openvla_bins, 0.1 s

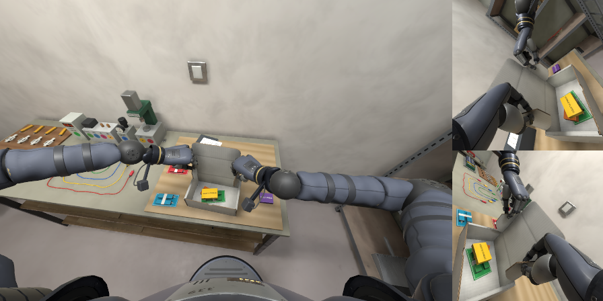R 40 93 572, -16 40 90, -62 -75 23, 0, tips 14 37 123, 17 53 124, 7 44 64, -10 42 58, -22 41 52. L -131 66 595, 22 41 88, -95 31 9, 0, tips 13 -37 123, 17 -52 123, 7 -45 62, -10 -43 56, -22 -41 51. Base. Head 0 49. Camera 685, 0 -66 -75

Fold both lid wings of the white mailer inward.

127 128 128 128 128 128 0 128 128 128 128 128 128 128 128 128 128 128 128 128 128 128 129 128 128 128 128 128 0 128 127 128 128 130 127 128 128 128 128 128 128 128 128 128 128 128 128 128 128
